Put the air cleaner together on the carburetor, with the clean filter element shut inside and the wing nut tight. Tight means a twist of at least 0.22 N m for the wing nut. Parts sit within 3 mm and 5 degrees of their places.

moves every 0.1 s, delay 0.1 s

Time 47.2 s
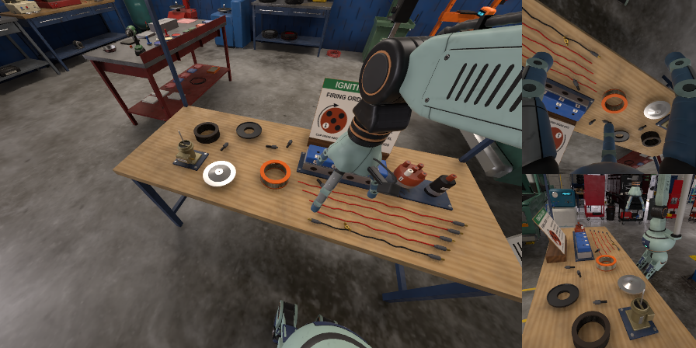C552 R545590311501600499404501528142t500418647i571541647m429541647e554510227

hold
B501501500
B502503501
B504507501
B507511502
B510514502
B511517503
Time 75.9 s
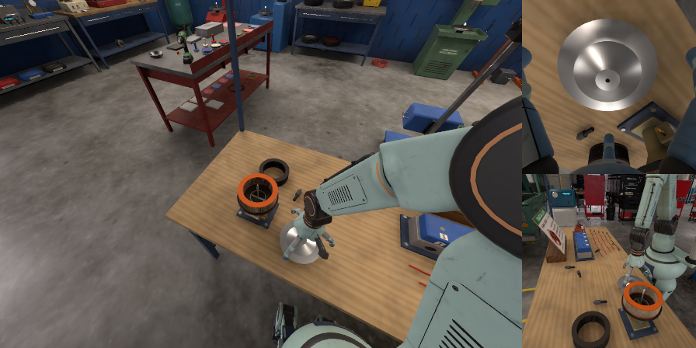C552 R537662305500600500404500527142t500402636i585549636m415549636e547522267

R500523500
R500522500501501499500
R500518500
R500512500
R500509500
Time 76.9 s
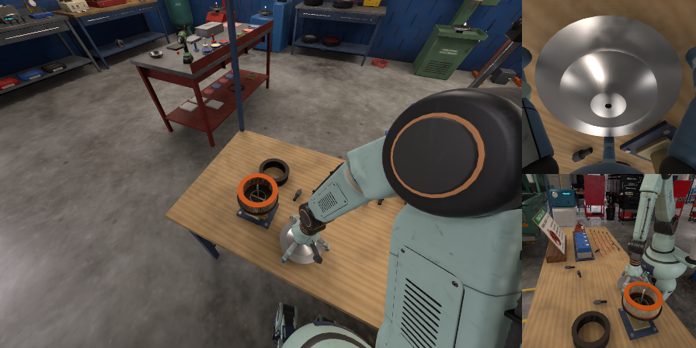C552 R538676305500600500404500528142t500403637i584548637m416549637e545530279

Rt500513508i490494508m511493508
Rt500512506i490495507m511493506
Rt500501500i495498502m504497502
Rt500510503i482490507m517490507
Rt500520506i470482509m531483509
Rt500524507i466480509m536480509
Ri467482508m535481508
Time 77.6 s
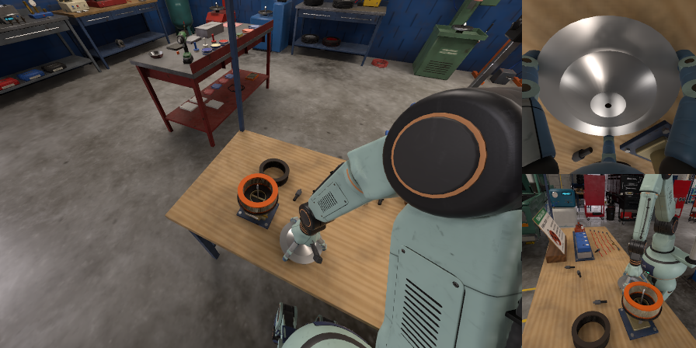C552 R538676305500600500404500528142t500414643i575543643m425543643e545530279

hold
Rt500523506
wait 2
R500493500
R500485500
R499474501
R498464502
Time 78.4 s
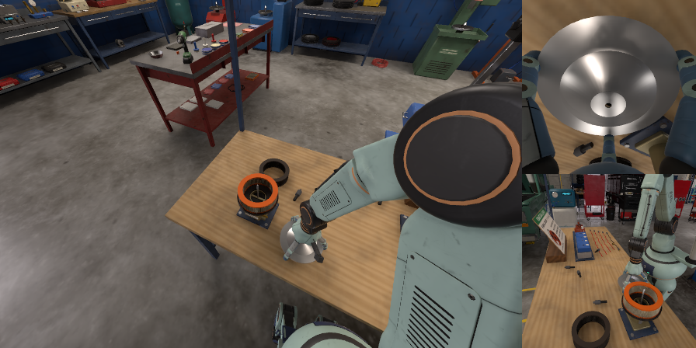C552 R537669305500600500404500528142t500414643i575542643m426543643e546526273

R495455504
R493448506
R491445508
R489445510
R485449513
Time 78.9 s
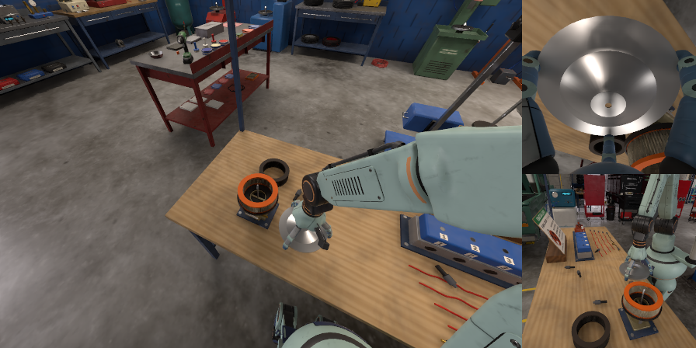C552 R534645308501600501404500528142t500414643i575542643m426543643e548516256

R481453517
R473463524499499501500
R466474530t500524507i469484508m533480508
R461487535
R459496537
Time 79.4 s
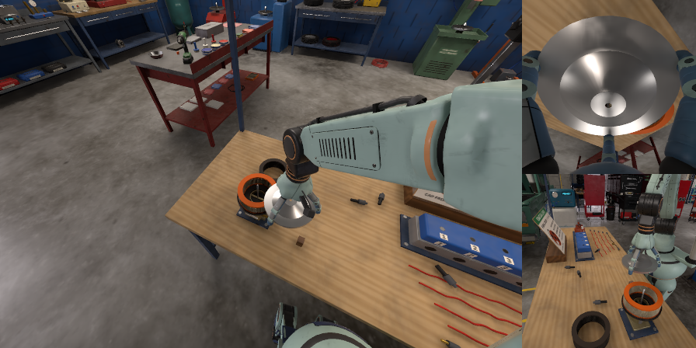C552 R520625320500600500404500528142t500414643i575542643m425543643e547514251

R458500537
R460503535
R465510531
R472517525
R484520515
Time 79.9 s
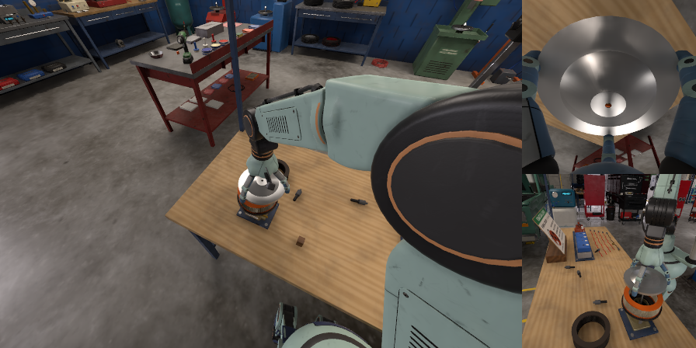C552 R500628339501600499404501528142t500414643i575543643m425542643e535524268

R494519506
R499511501
hold
hold
hold
R501503500
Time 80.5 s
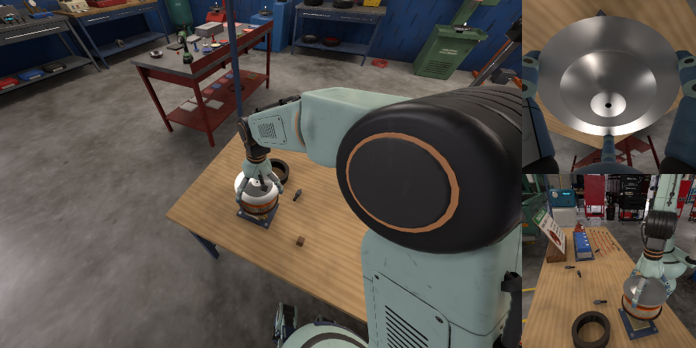C552 R496634342500600500404500528142t500414643i575543643m425542643e532529274

R502506499501500500500
R501508499
R500509499501500501500
R500510500
R501510500
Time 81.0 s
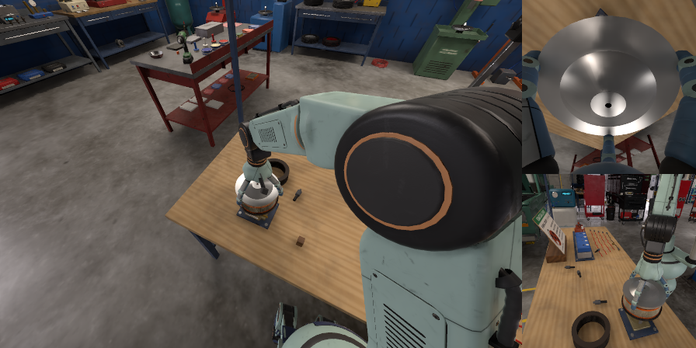C552 R497638341499600501404499528142t500414643i575543643m425542643e531530275

R501508500t499525507i471483508
R500505500
R500502500
R500501500
hold
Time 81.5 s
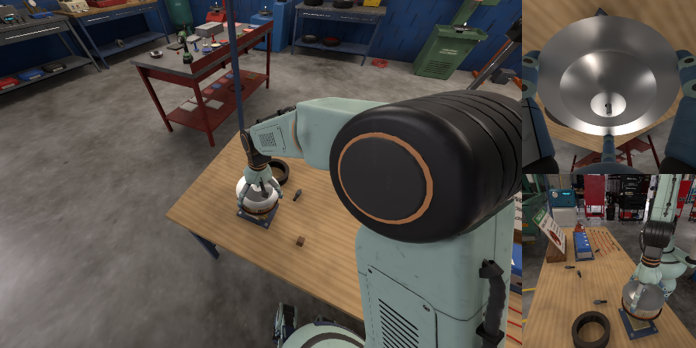C552 R497641341499600501404499528142t500414643i575542643m425543643e531530276

hold
Rt499519506i478488507m525486508
Rt500506503i493496504m508495504
R500500500t500499500i501500500m499500500
Rt500497498i502501498m498501498
Rt500496497i503502497m496502497
Rt500484488i514509490m487508490
Rt500486490i515510489m486509490
Rt500492494i507505494m492505494
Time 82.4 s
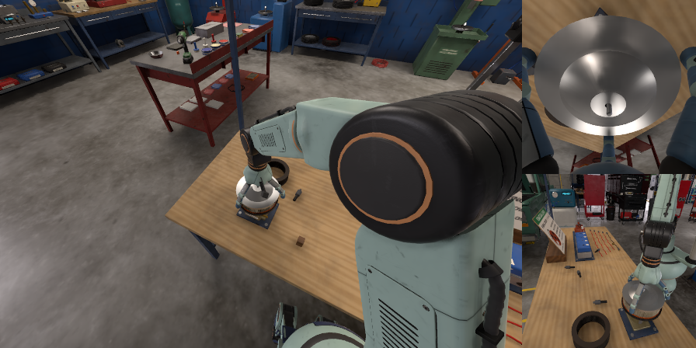C552 R497641341499600501404499528142t500401635i586549637m416548637e531530276

Ri500500499m499501498
Rt500501501i498499501
hold
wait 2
R501485500500508500500t500512509i489494509m511494509
R503470499499516499500
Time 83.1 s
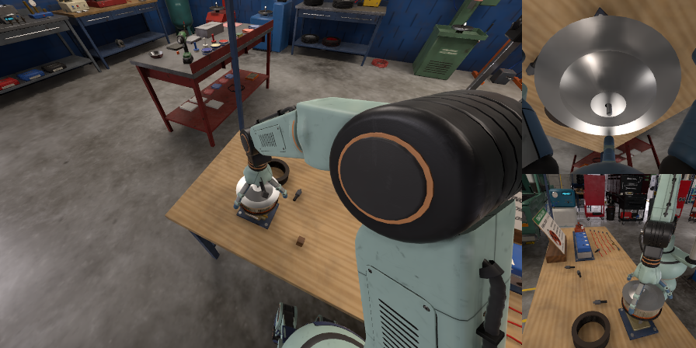C552 R497641341499600501404499529142t500398633i588551634m413550634e531530276

R512464495499519499500t500512509i491495507m511494509
R522468491499519500500t500511507i488493507m511493507
R531477488499519500500t500510505i488493505m511493504
R537487486499519500500t500509503i490494504m511493503
R540495484500519500500t500507501i491494502m511494501
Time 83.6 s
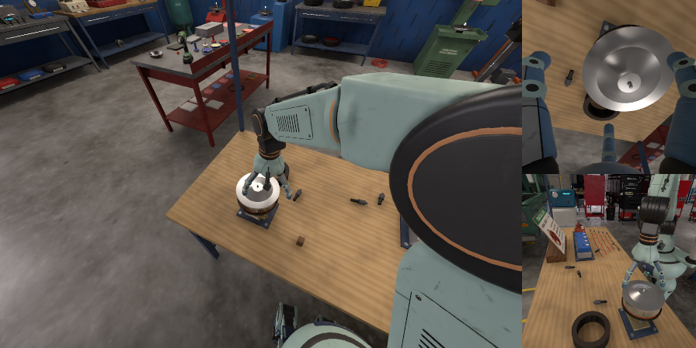C552 R508625337500600501420500561142t500418646i570540646m431540646e537523267

R540499484500519500500t500505500i488493501m511494500
R540500484499519500500t500505500i489494500m510495500
R540501484499519499500t500509500i490495500m509495500
R540502484500519499500t500510500i491495500m510494500
R539504482500519499500t500509500i490494500m510494500
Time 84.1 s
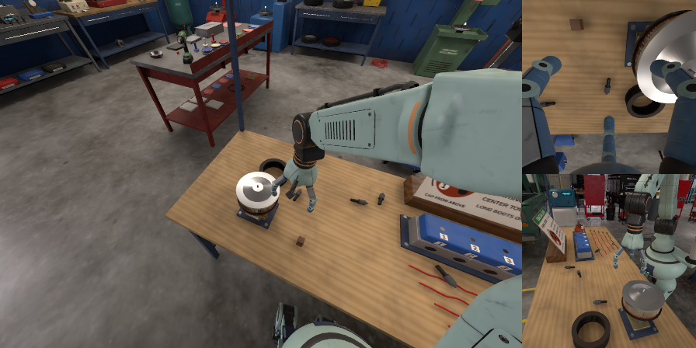C552 R530625328500600501447499585114t500430647i555532647m447531647e547517257

R539505481499519500500t500508500i490494500m510494500
R539505481499519500500t500508500i490494500m510494500
R539505482500518499500t500509500i490494500m510494500
R539506481500519499500t500510500i490494500m510494500
R538506480500519499500t500510500i490494500m511494500
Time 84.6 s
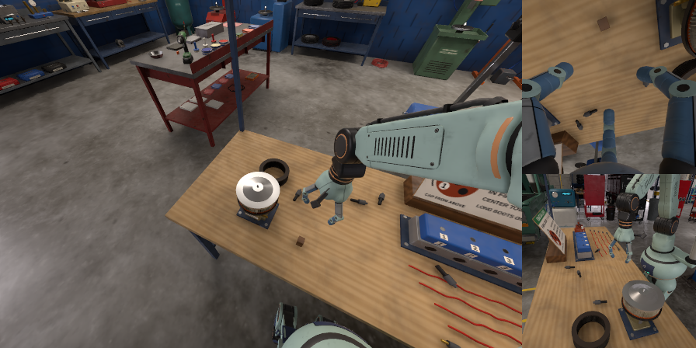C552 R553628317500600501484499599078t500445647i538522647m463521647e553513247

R537507480500519499500t500509500i489494500m511494500
R537508479500519500500t500511500i490494500m505497500
R538508478499519500500t500512500i495497500m505497500
R537507479499518499500t500512500i496498500
R536508478499518499500t500509500i499499500m501499500
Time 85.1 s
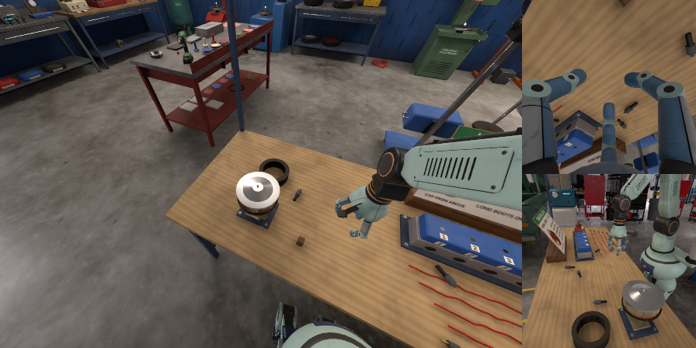C552 R571632306499600501516499599052t500461647i527516647m473516647e556512242

R536509477500519499500t500507498i490494497m510494497
R536510476500519499500t500505500i499500500m501500500
R536509477500519499500t500507498i493496497m507496497
R535509476499519499500t500502501i504502501m496502501
R535509476499519499500
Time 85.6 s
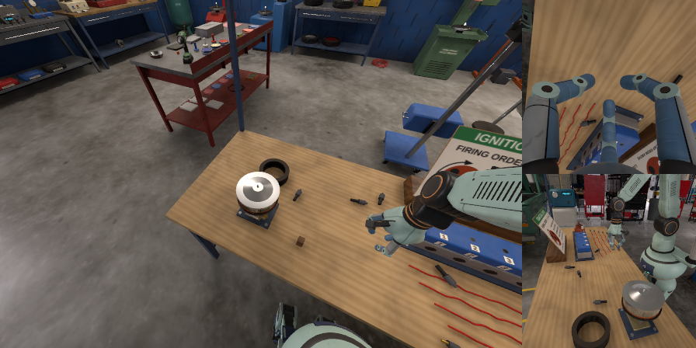C552 R591636294499600501550499587034t500472646i521512645m479512645e558512241

R534510475499519500500t500498501
R535510474500519500500
R534510475500518499500
R534510474499519499500
R533509473499519499500
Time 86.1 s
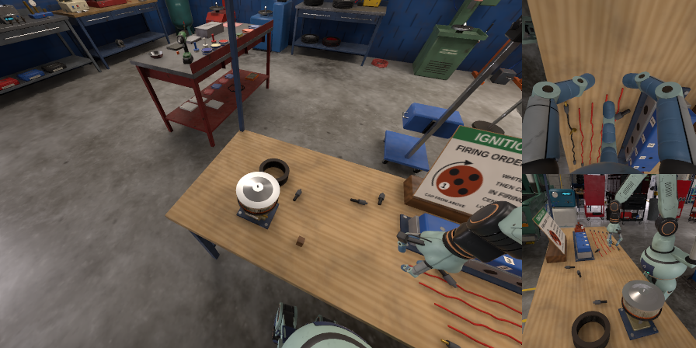C552 R609642280499600501577500564042t500471647i525514647m475514647e564513243

R533509473499519499500
R533509472499519499500
R533510472499519499500
R533510472500519499500
R532510472500519499500
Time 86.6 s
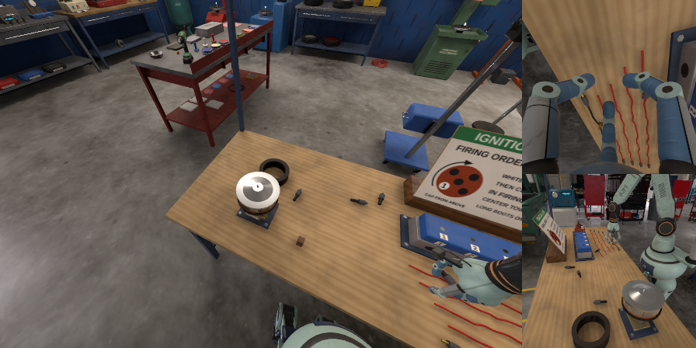C552 R627647264500600501595500532042t500471647i525514647m475514647e575516244

R531510471499519500500
R531509471499518500500
R530509471499518499500
R530510470500519499500
R530510469500519500500
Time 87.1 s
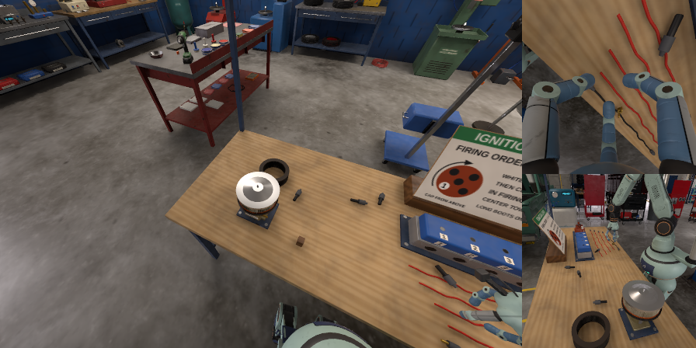C552 R644652248500600501600500497042t500471647i525514647m475514647e589520241

R529510469499519500500
R529510469499519499500
R529511469499519499500
R529512469500519500500
R527516470500518500500
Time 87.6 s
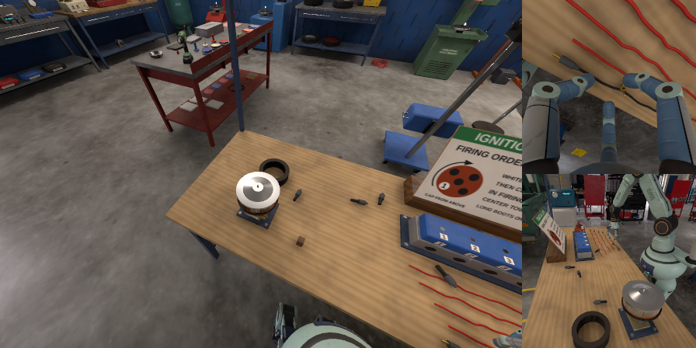C552 R659658231499600501592501462042t500471647i525514647m475514647e603527235

R525519472500519499500
R519520479499519499500
R512518487499518499500
R505511495500511499500
R501504499
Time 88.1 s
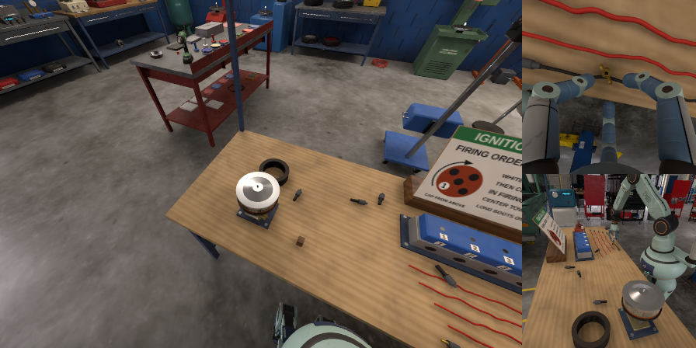C552 R669667220500600500575500433042t500471647i525514647m475514647e615536229

hold
hold
R498505502499500500500
R496509503
R496510503
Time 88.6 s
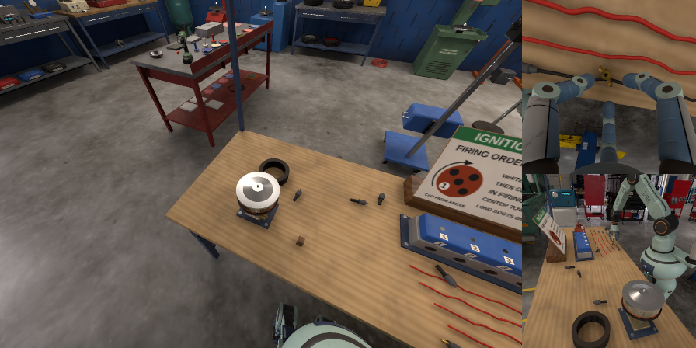C552 R669669221500600500574500432042t500471647i525514647m475514647e616537229

R497509502
R499511501
R500514501
R500514500
R500512500
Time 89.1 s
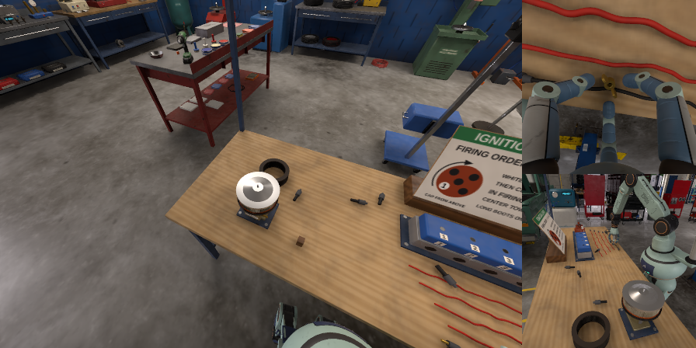C552 R668675221500600500574500432042t500471647i525514647m475514647e619540229

R500506500500501500500
hold
hold
Rt500505500i496498500m504498500
hold
Rt500505500i496498500m504498500
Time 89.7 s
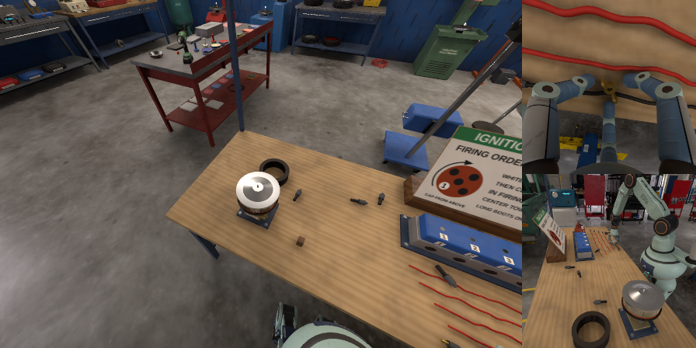C552 R668677221500600500573500432041t500471647i525514647m476514647e621542229

Rt500505500i496498500m504498500
Rt500505500i496498500m504498500
Rt500506500i496498500m504497500
Rt500505500i496497500m504497500
Rt500505500i496497500m504497500
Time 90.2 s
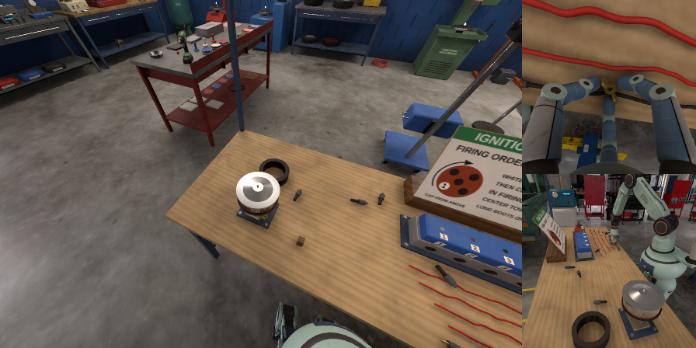C552 R668677221500600500573500432026t500479647i518511647m482511647e621542229

Rt500506500i495497500m504498500
Rt500506500i495498500m505498500
Rt500506500i495498500m505498500
Rt500501500i499500500m505497500
Rt500500499i500500499m506497499
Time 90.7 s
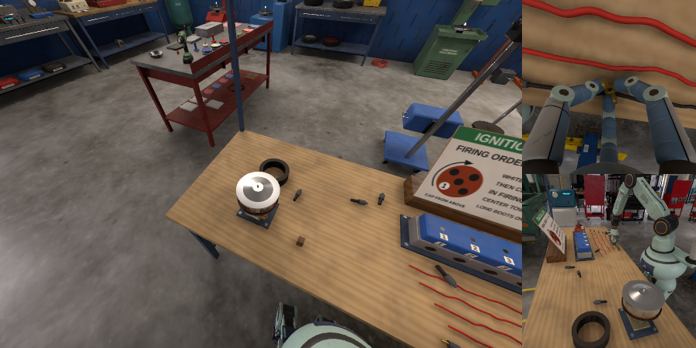C552 R668677221500600500573500432014t500486647i514508648m487507647e621542229

Rt500503498i496498498m503499498
Rt500508497i491495496m506497497
Rt500510496i488493494m508496495
hold
Ri490493495m509495495
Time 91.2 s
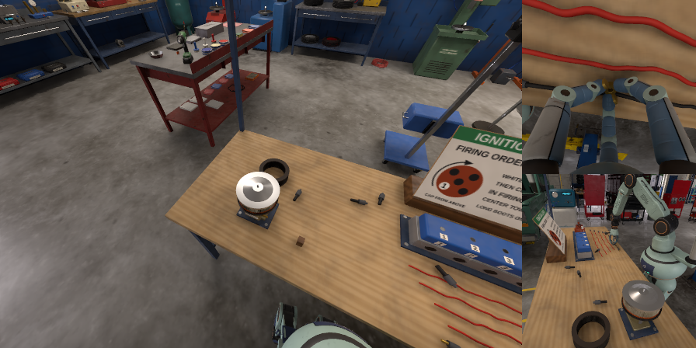C552 R668677221500600500573500432011t500488647i513508647m488506647e621542229

Rt500507497
Rm509496495
hold
R500500500500498501500
R500494500500491501500
R499486501500485500500
